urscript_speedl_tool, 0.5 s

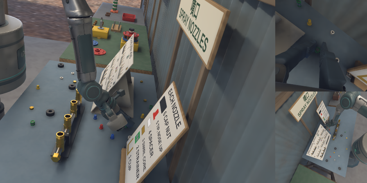R 67 617 825, 69 69 22, 37 -7 -93, 15. Base. Camera 1460, 8 48 87, 99 -16 0

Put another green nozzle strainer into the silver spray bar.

speedl(in_tool([0.039, -0.014, -0.103, 0.04, 0.00, -0.04]), a=5)
rq_move(228)
set_base([0.000, 0.000, 0.000])
